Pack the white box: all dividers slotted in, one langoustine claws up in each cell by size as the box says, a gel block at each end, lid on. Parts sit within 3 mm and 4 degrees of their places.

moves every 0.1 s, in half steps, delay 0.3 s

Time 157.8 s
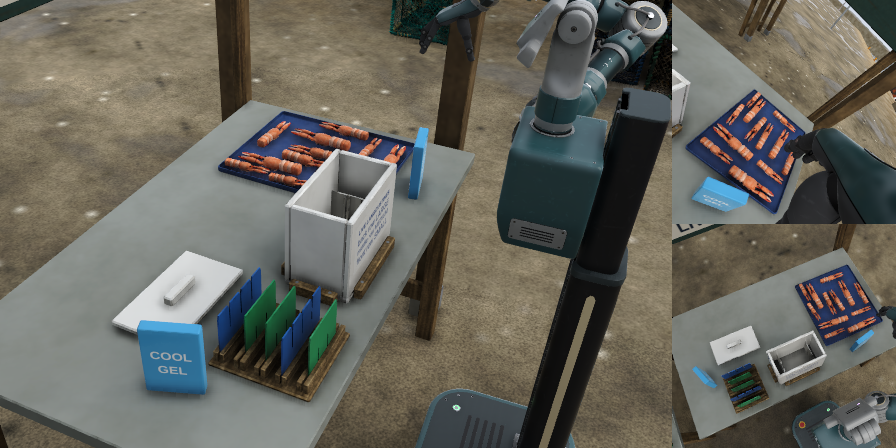C535 R577667671500600499407500536096t515488623i521606624m504606625r487607622l472604602e679637647

Re506464497
Re506462497
R498498499e505458498
Re504456497
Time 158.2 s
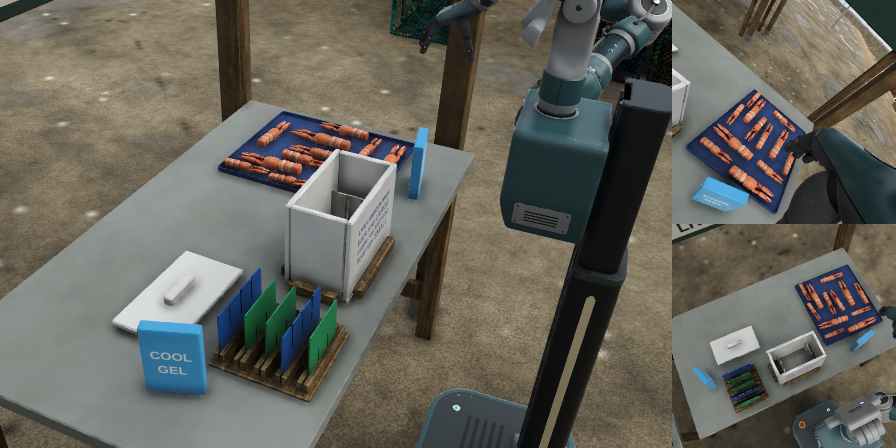C535 R577667671500600499406500535096t515488623i521606624m504606625r487607622l472604602e680630646

Re504456497
R499500497e503456499
Re500454500
Re500454500
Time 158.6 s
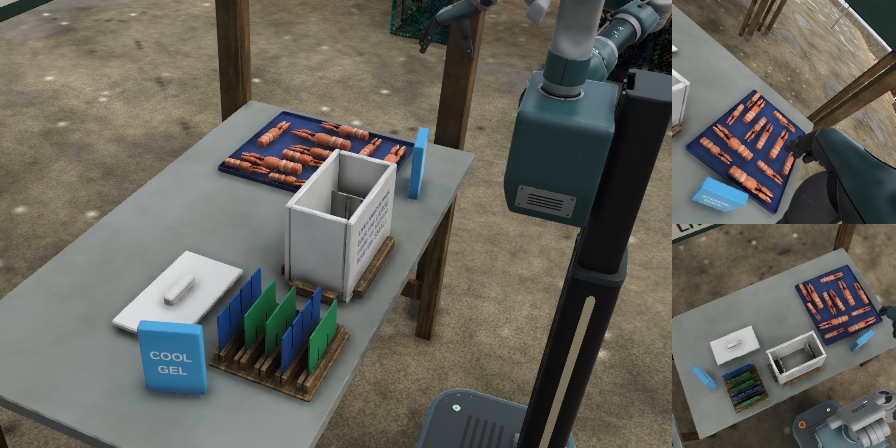C535 R577667671500600499406500535096t515488623i521606624m504606625r487607622l472604602e681621646

Re499456502
Re498456503
R497498498e497454505
Re494454506
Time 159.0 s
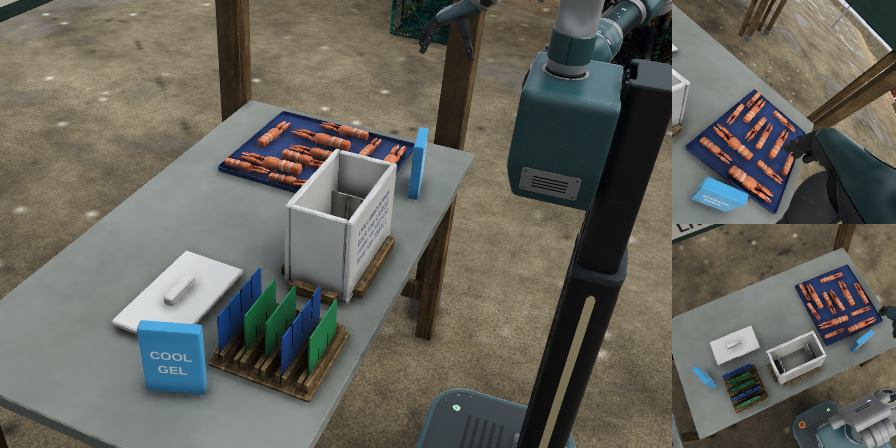C535 R577667671500600499406500535096t515488623i521606624m504606625r487607622l472604602e681612646

Re494458506
Re496460507
Re493460508
R499498497e493460508
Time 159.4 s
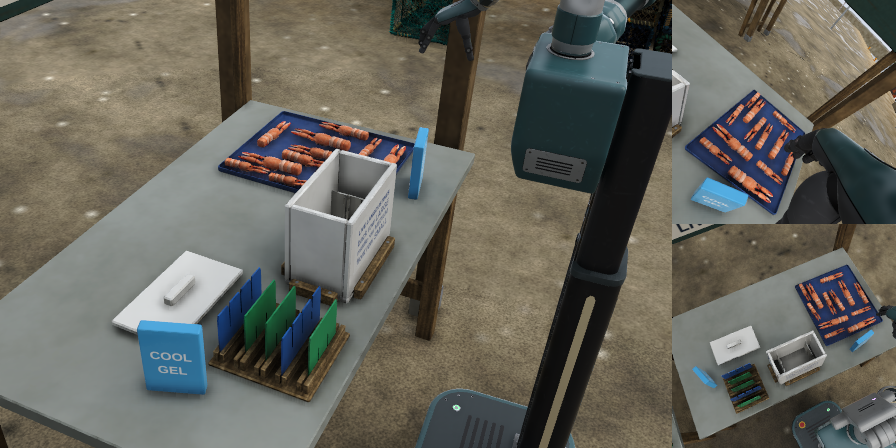C535 R577667671500600499406500535096t515488623i521606624m504606625r487607622l472604602e680603647

Re492464510
Re491464511
Re492468510
R499498497500502500500e493476508
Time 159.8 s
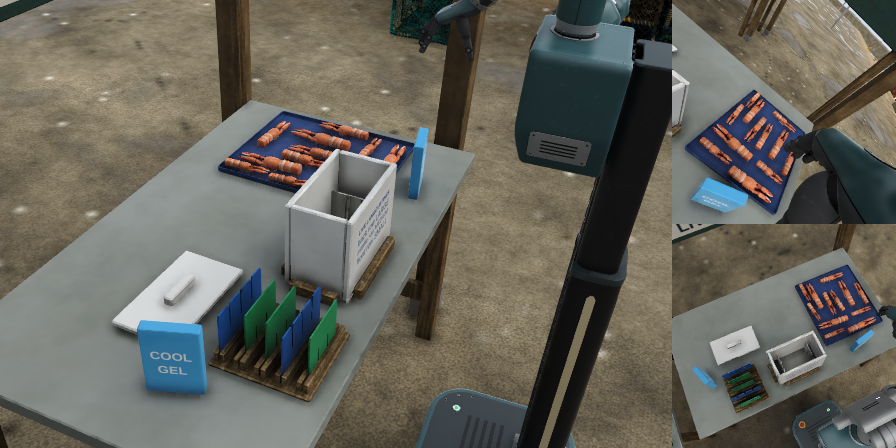C535 R577666671500600499406500535096t515488623i521606624m504606625r487607622l472604602e678595649

Re496482507
Re496484507
hold
Re498490503
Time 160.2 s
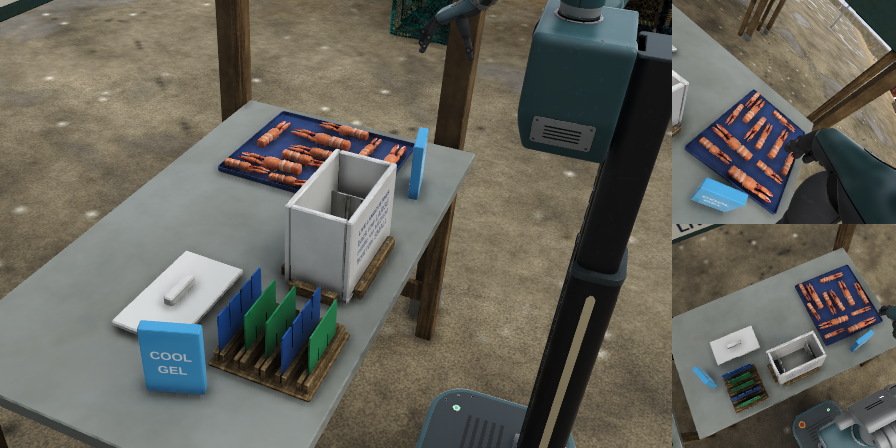C535 R577666671500600499407500536096t515488623i521606624m504606625r487607622l472604602e677589650

hold
hold
hold
hold
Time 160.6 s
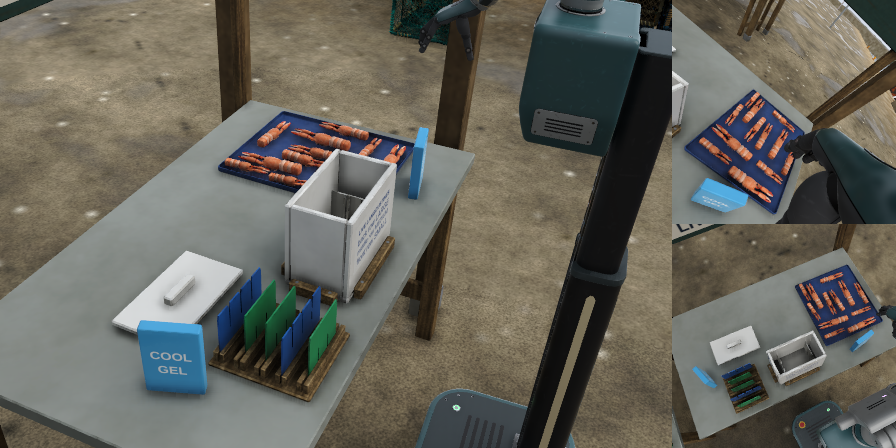C535 R577666671500600499407500536096t515488623i521606624m504606625r487607622l472604602e676587651

hold
R497500496500498500500
R491506491500496500500
R486514481498492499500
R476524468496488500500e482522524
R466532458494482499500e476538535
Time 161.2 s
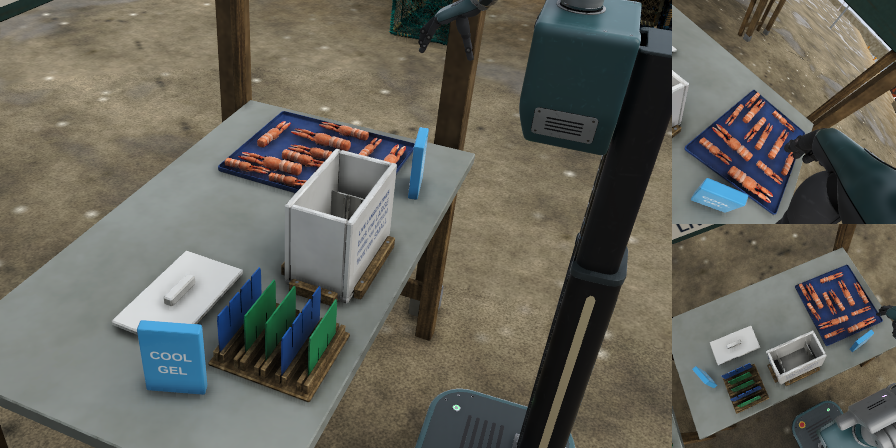C535 R577667671500600499406500535096t515488623i521606624m504606625r487607622l472604602e676588652

R457540446492478498500e469548542
R452544434492474498500e459556546
R446546420492468498500e450556548
R442546408494464499500e436564549
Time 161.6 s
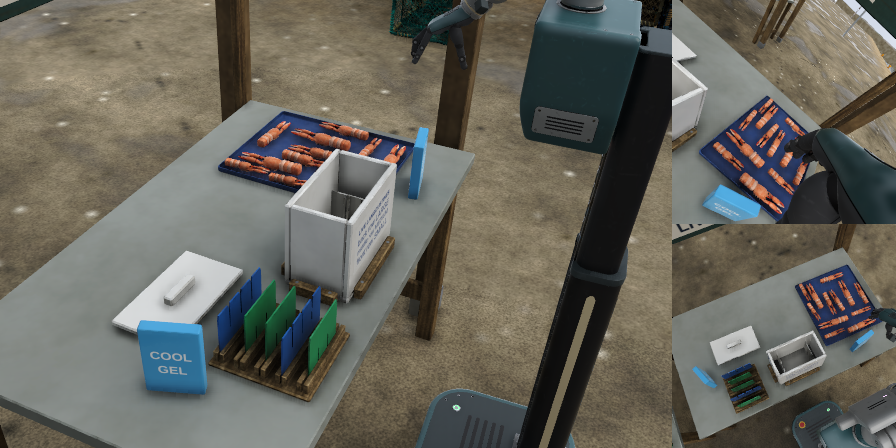C535 R570674662502600495402503522096t515488623i521606624m504606625r487607622l472604602e671594658

R441546396493460501500e428566547
R442544387493456501500e417568543
R445538380496454500500
R451534374497452501500
